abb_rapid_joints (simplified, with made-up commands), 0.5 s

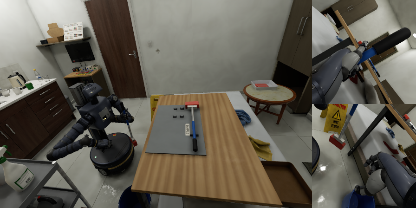R joints -39 73 52 131 108 -69 -29, 355 -310 668, 6 9 -99, 55 83 10, 41, tips 15 8 124, 15 85 125, 7 43 74, -10 40 66, -21 39 60. L joints 26 9 -73 137 108 87 -36, 406 -14 805, 78 -56 28, -56 -82 -11, 0, tips 64 -97 78, 22 -39 61, 6 -39 52, -12 -37 47, -28 -35 52. Torso joints 331. Base. Camera 1197 -918 1583, -38 77 -51, 92 36 -14
T_ROB_R: MoveAbsJ [-38.8,73.2,51.5,130.8,107.6,-69.1,-29.0], v10, fine, tool0;
T_ROB_R: g_MoveTo 41.4;
T_ROB_R: Set_thumb [15.1,7.8,123.9];
T_ROB_R: Set_index [15.0,85.2,125.3];
T_ROB_R: Set_middle [6.6,43.2,74.0];
T_ROB_R: Set_ring [-9.9,40.0,66.1];
T_ROB_R: Set_little [-21.5,39.3,59.7];
T_ROB_L: MoveAbsJ [25.9,8.6,-73.4,136.7,107.7,86.6,-36.1], v10, fine, tool0;
T_ROB_L: g_MoveTo 0.0;
T_ROB_L: Set_thumb [63.9,-97.2,78.3];
T_ROB_L: Set_index [22.5,-39.2,61.0];
T_ROB_L: Set_middle [5.6,-39.0,52.4];
T_ROB_L: Set_ring [-12.1,-37.4,47.1];
T_ROB_L: Set_little [-28.0,-35.0,52.5];
Set_torso [331.0];
Set_base [0.0,0.0,0.0];

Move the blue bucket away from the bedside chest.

T_ROB_R: g_MoveTo 41.8;
T_ROB_R: Set_thumb [15.1,7.9,123.9];
T_ROB_R: Set_middle [6.6,44.0,73.4];
T_ROB_R: Set_ring [-10.0,40.8,66.0];
T_ROB_R: Set_little [-20.7,39.3,59.1];
T_ROB_L: MoveAbsJ [25.9,8.5,-73.3,136.8,107.9,86.7,-36.4], v40, fine, tool0;
T_ROB_L: Set_thumb [64.4,-96.0,79.8];
T_ROB_L: Set_index [22.4,-40.8,57.5];
T_ROB_L: Set_middle [5.1,-43.5,52.8];
T_ROB_L: Set_ring [-12.6,-40.6,46.0];
T_ROB_L: Set_little [-28.3,-37.1,49.8];
Set_base [5.2,-0.1,-2.2];
